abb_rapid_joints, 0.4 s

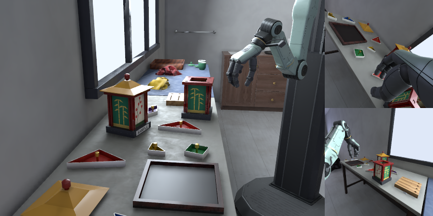R joints -3 -3 137 -15 -97 16, 498 -20 239, 3 -3 -100, 93 -36 4, 36, tips 19 28 149, 31 83 150, 8 84 150, -13 48 80. Torso joints 748. Base. Camera 1529 727 515, -60 -74 -30, -78 62 0
MoveAbsJ [-2.5,-2.8,136.8,-15.4,-97.4,16.2], vmax, fine, tool0;
g_MoveTo 36.0;
Set_thumb [19.3,28.4,148.7];
Set_index [31.1,83.4,150.2];
Set_middle [8.0,83.7,150.3];
Set_ring [-13.4,48.3,79.5];
Set_torso [748.5];
Set_base [0.0,0.0,0.0];

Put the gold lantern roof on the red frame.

MoveAbsJ [-2.4,-2.8,136.8,-15.3,-97.3,16.1], vmax, fine, tool0;
g_MoveTo 35.8;
Set_thumb [19.1,28.8,148.7];
Set_index [31.1,83.3,150.3];
Set_middle [8.1,83.7,150.4];
Set_ring [-13.9,48.1,79.7];
Set_base [0.0,0.0,11.1];
